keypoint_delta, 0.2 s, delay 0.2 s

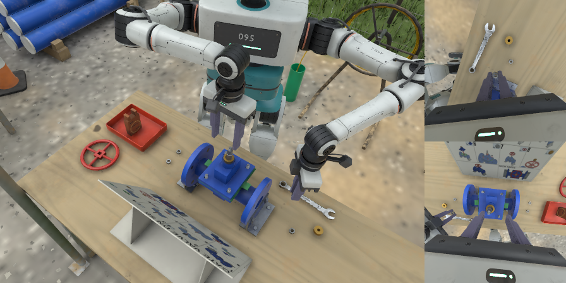R 55 665 548, 0 100 -1, -79 1 62, 62. L 280 836 473, 0 100 -1, -4 -1 -100, 16. Base. Camera 962, 2 78 63, 100 -3 0

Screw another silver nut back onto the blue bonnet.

R436526566471501514530500490 L439429533518501524484501478 B500500500
